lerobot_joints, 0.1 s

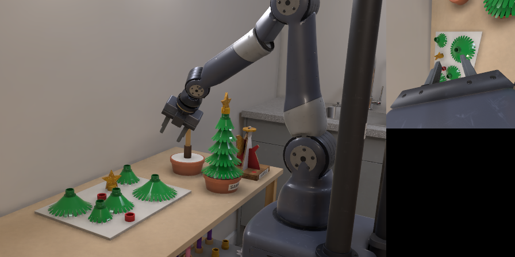R joints 1 16 108 -35 24 -82, 518 -58 236, 56 -24 -79, -80 -40 -44, 48. Torso joints 566. Base. Camera -239 1067 588, 50 -83 -24, -85 -52 3
{"j1.pos": 0.7, "j2.pos": 16.3, "j3.pos": 108.3, "j4.pos": -35.5, "j5.pos": 24.1, "j6.pos": -81.7, "grip.pos": 44, "t1.pos": 566.5, "forward.pos": 0.0, "left.pos": 0.0, "turn_left.pos": 0.0}

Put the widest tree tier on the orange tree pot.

{"j1.pos": -2.3, "j2.pos": 21.1, "j3.pos": 108.0, "j4.pos": -54.9, "j5.pos": 23.7, "j6.pos": -76.3, "grip.pos": 44, "t1.pos": 566.4, "forward.pos": 0.1, "left.pos": 0.2, "turn_left.pos": 0.0}
